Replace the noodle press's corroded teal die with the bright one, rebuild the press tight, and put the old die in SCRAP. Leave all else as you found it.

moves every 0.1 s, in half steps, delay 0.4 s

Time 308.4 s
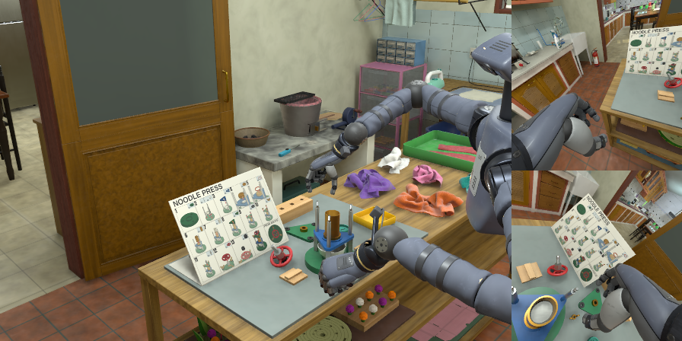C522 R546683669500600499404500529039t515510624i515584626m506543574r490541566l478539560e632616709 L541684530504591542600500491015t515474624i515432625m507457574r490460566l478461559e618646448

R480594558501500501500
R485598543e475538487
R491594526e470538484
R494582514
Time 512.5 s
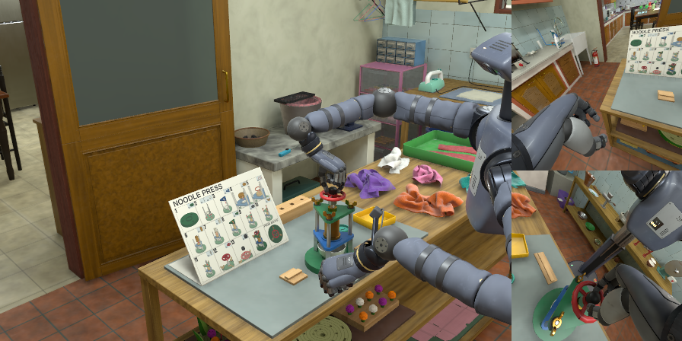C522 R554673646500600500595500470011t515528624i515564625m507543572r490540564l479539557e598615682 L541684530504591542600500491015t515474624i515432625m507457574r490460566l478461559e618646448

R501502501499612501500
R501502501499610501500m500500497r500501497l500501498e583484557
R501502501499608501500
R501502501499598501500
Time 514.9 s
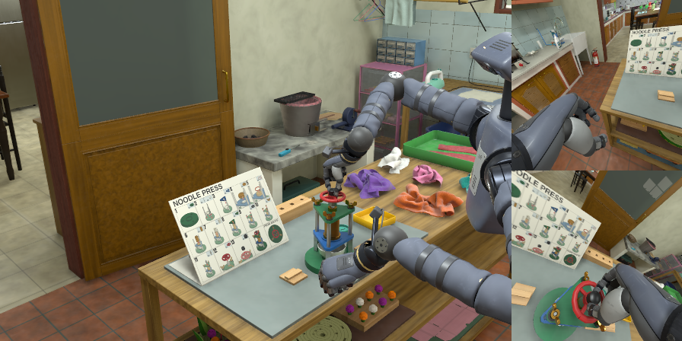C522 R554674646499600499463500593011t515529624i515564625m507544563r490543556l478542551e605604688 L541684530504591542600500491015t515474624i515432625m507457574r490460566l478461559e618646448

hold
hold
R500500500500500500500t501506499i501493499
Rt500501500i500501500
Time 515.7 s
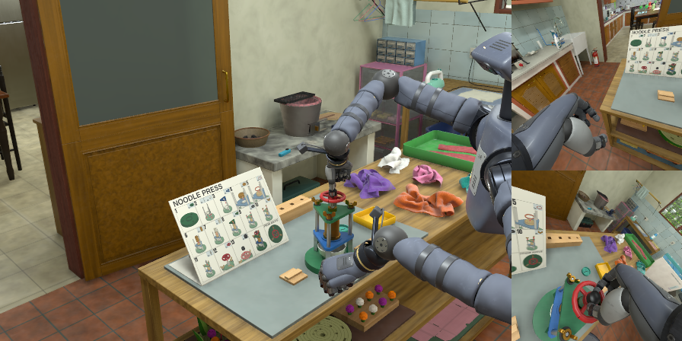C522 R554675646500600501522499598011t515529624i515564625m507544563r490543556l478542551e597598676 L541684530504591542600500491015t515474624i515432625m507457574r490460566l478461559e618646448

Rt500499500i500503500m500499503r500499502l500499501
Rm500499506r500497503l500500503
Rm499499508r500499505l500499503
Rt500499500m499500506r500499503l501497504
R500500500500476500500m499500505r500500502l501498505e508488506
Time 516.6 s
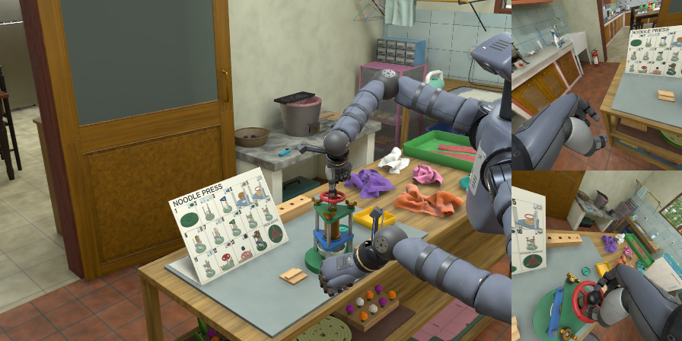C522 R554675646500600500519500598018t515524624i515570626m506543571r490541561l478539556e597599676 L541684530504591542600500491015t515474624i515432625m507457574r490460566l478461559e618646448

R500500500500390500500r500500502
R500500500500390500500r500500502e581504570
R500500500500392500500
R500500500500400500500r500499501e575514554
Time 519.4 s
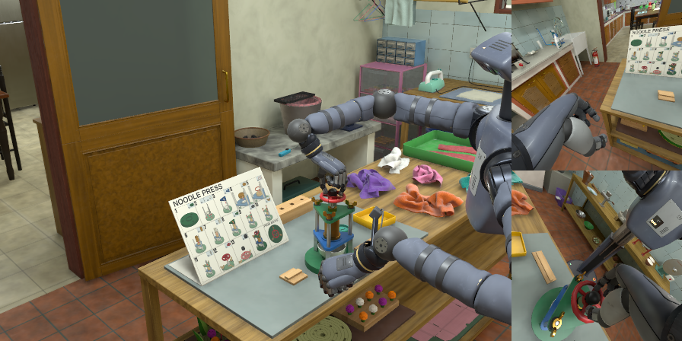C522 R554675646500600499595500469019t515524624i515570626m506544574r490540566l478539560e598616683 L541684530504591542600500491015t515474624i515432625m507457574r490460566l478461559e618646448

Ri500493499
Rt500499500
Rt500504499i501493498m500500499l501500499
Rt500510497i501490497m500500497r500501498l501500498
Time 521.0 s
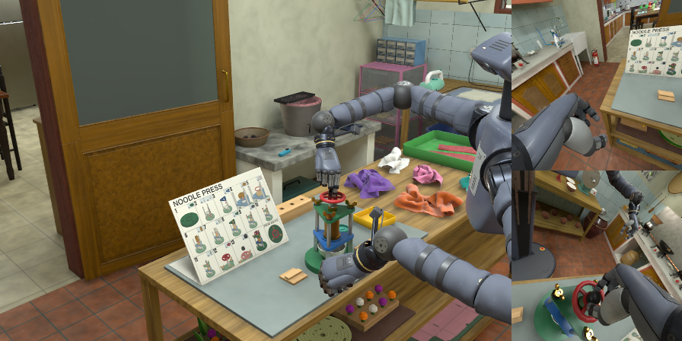C522 R554675646501600501495501400010t515529624i515564625m506544567r491540559l479539553e619614702 L541684530504591542600500491015t515474624i515432625m507457574r490460566l478461559e618646448

R501500501501564501500
R503500500500558500500e505466493
R503500500500556500500i502487496r499501499l500501499e503496500
R501500501500558500500e500520506
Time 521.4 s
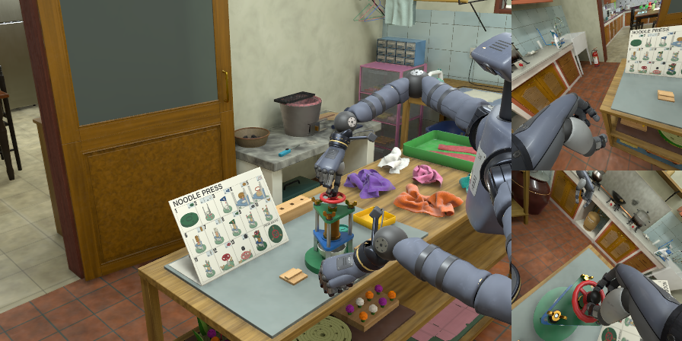C522 R554675646501600500436500423010t516529624i515565625m506544563r490541557l479540552e631606707 L541684530504591542600500491015t515474624i515432625m507457574r490460566l478461559e618646448

R503502500500566500500e493540507
R503500500500578500500e477540499
R500500500500588500500
R500500500500598500500
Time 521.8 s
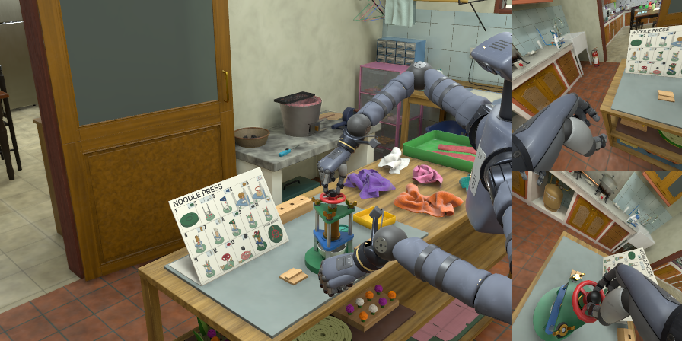C522 R554676646500600500409500458011t515529624i515565625m506545562r490542556l478542551e632599706 L541684530504591542600500491015t515474624i515432625m507457574r490460566l478461559e618645448

R500500500500606500500e418490447
R500500500503610500500
R500500500501612499500
R500500500501612499500e422506430
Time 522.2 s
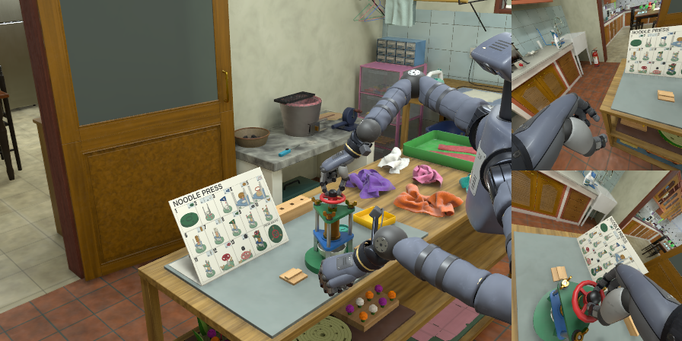C522 R554676646500600500402500518011t516529624i515565625m506545562r490542556l478542551e627606706 L541684530504591542600500491015t515474624i515432625m507457574r490460566l478461559e618645448

R500500500501610499500e433490428
R501502499501610499500e445466423
R501500499500596500500e460460431
R500498500500556500500
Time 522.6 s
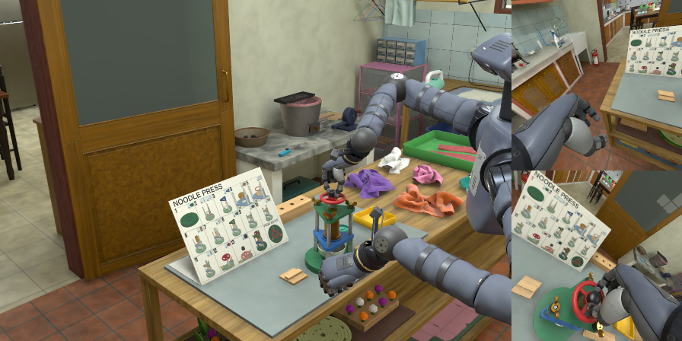C522 R554676646499600500447500585011t516529624i515564625m506545562r490542556l478542551e610606693 L541684530504591542600500491015t515474624i515432625m507457574r490460566l478461559e618646448

R500498500499518499500
hold
hold
hold
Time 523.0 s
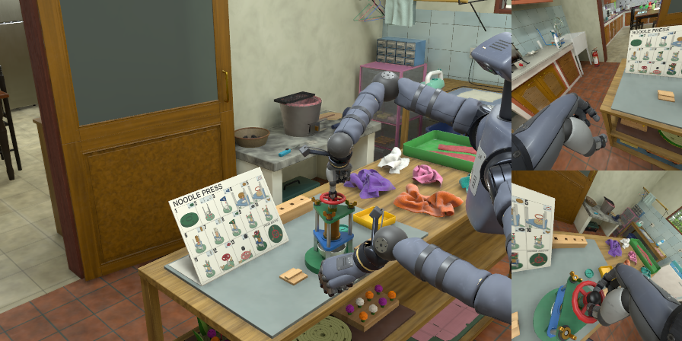C522 R554676646499600501518499598011t515528624i515564625m506545562r490542556l478542551e598600678 L541684530504591542600500491015t515474624i515432625m507457574r490460566l478461559e618645448

hold
hold
hold
Rt500508498i501492498r500501500
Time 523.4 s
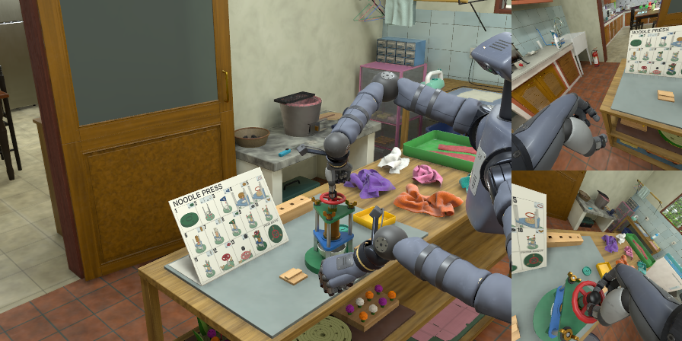C522 R554676646500600500521500598011t516528624i515564625m506545562r490542556l478542551e597600677 L541684530504591542600500491015t515474624i515432625m507457574r490460566l478461559e618645448

Rt500502500i500498500r500501500
Rt500499500i500501500r500499500
R500498500t500498500i500502500r500499500
Rt500497500i500503500
hold
Ri500502500m500499502r500500502l500499501
Rt500499500i500502500m500499507l500498504
R500500500500486500500t500499500m500498507r500499506l500499503
R500498500500444500500m500499507r500499504l501499505e519480518
R501496501500406500500m500499504
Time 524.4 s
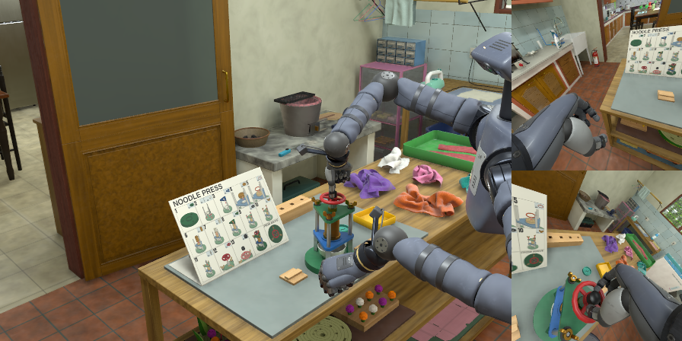C522 R554676646500600500521500598016t515525624i515568625m506545562r490542556l478542551e597600677 L541684530504591542600500491015t515474624i515432625m507457574r490460566l478461559e618645448

R504496502500390500500t500499500m500500502r500500502l500500503
R503498500500388500500m500500502r500500502l500500502e563486565
R501500501500388500500r500500502
R500500500500390500500m500501502r500500502l501500501e581500570
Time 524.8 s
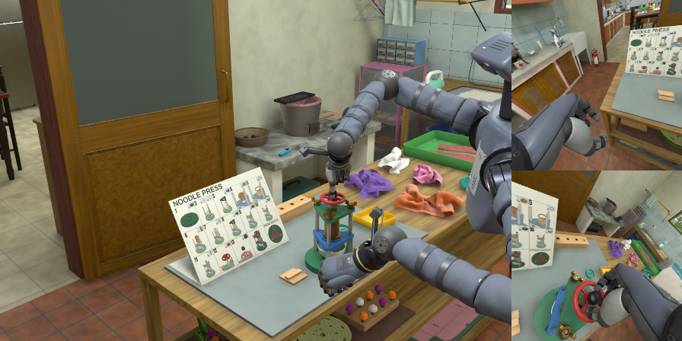C522 R553676646500600500502500600017t515524624i515570625m506543570r490541561l478540555e599598679 L541684530504591542600500491015t515474624i515432625m507457574r490460566l478461559e618645448

R500500500500390500500r500500502l501500501
R500500500500394500500r500500502e579510556
R501500501500410500500
R500500503497424500500l500499501e540486515
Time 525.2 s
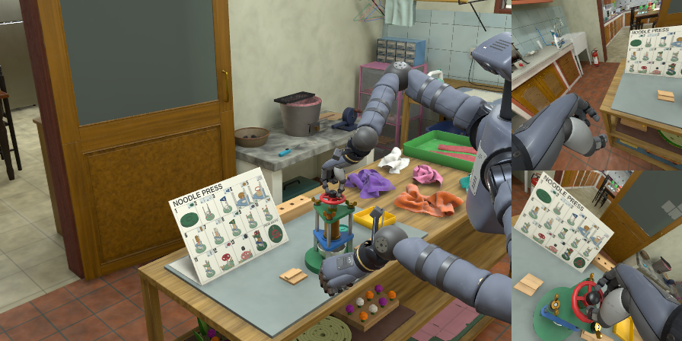C522 R554675646500600500426500567018t515524624i515570625m507542573r490541563l478540558e612596692 L541684530504591542600500491015t515474624i515432625m507457574r490460566l478461559e618645448

R499502501497434500500
R497508500499460501500
R497518500e498520507
R500520503e495528507
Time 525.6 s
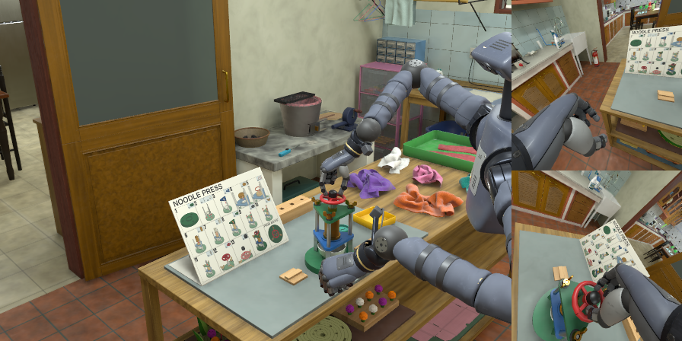C522 R554675646500600501400500496018t515523624i515570625m507543574r490541566l479540559e628597703 L541684530504591542600500491015t515474624i515432625m507457574r490460566l478461559e618645448

R501514501500506500500e499526508
R503510500501532499500i500501500e495542510
R501506499500562500500t500498501e484544503
R500504500500576500500
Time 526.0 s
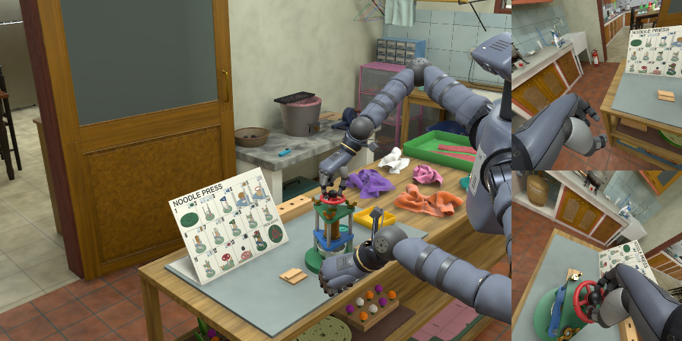C522 R554677646500600500406500465018t515523624i515570625m507543574r490540566l478539560e631597705 L541684530504591542600500491015t515474624i515432625m507457574r490460566l478461559e618645448

R500502500501578501500
R500502500501580501500t501496501e441496464
R500502500500580500500t500495501
R500502500500578500500
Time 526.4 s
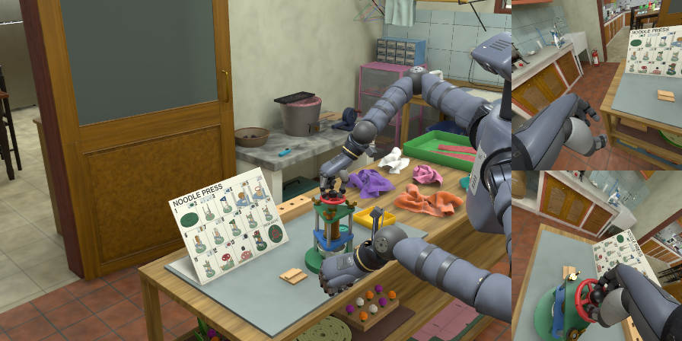C522 R554679646500600500401500488016t515526624i515570625m507543574r490540566l478539560e629604706 L541684530504591542600500491015t515474624i515432625m507457574r490460566l478461559e618645448

R500502500501572501500i499502500
R501502499501546501500t501494500
hold
R500500500501504499500i499503501
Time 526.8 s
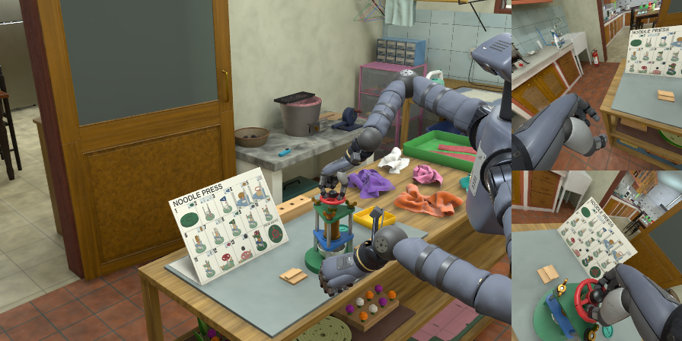C522 R554680646500600500411500545016t515525624i515569625m507543574r490540566l478539560e618605700 L541684530504591542600500491015t515474624i515432625m507457574r490460566l478461559e618646448

Rt502494501
Rt502494501i499504501
Rt502493501
Ri499505500
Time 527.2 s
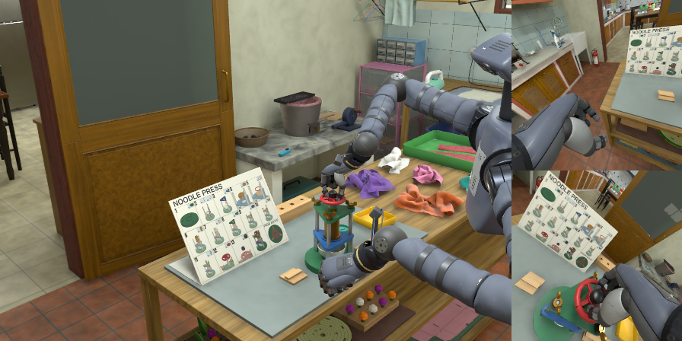C522 R554680646499600500431499573016t514525624i515569625m507543574r490540566l478539560e611606694 L541684530504591542600500491015t515474624i515432625m507457574r490460566l478461559e618646448

R501500499499514501500e489496488
R501500499499542501500
R500500500499560499500t502492502i499506501
R499500499499564499500
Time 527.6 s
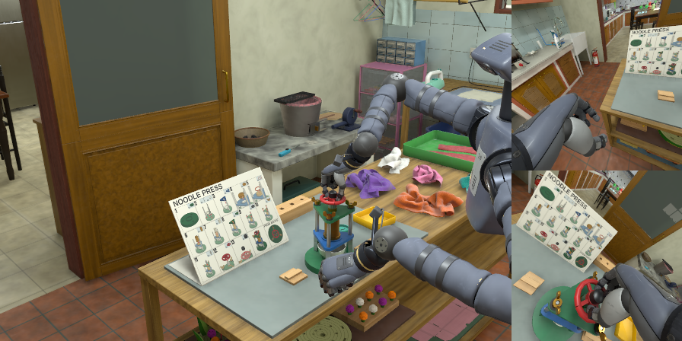C522 R554680646500600501432499573016t515525624i515569625m507543574r490540566l478539560e610606694 L541684530504591542600500491015t515474624i515432625m507457574r490460566l478461559e618646448

R499500499500550500500e472508471
R500502500501524499500t503491501
Ri499507501
R501502499500502500500i499507500
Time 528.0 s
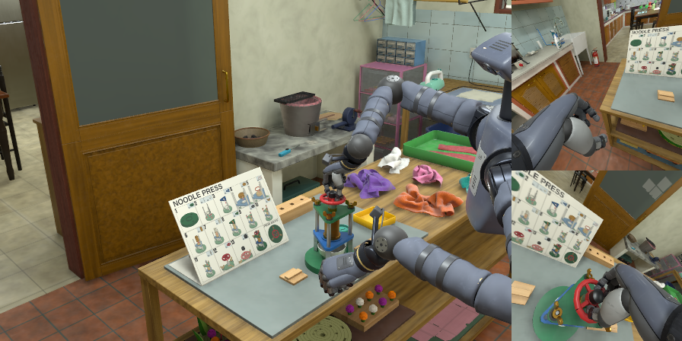C522 R554680647500600500459500591017t514525624i515569625m507543574r490540566l478539560e605606689 L541684530504591542600500491015t515474624i515432625m507457574r490460566l478461559e618645448

Rt506491500
hold
R500502500500514500500t506490501i498507501
R500502500500540500500e482490473
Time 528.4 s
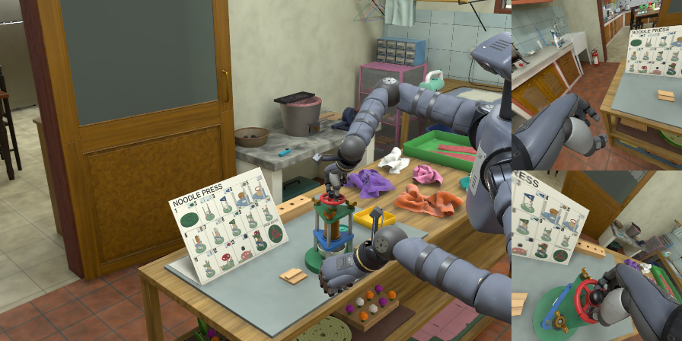C522 R554680646500600501474500597017t513525625i516569626m507543574r490540566l478539560e602607685 L541684530504591542600500491015t515474624i515432625m507457574r490460566l478461559e618645448

R500500500500542500500t507490501i497508501e482482471
R501500499500524500500
Rt513489502i496509501
Rt516488502
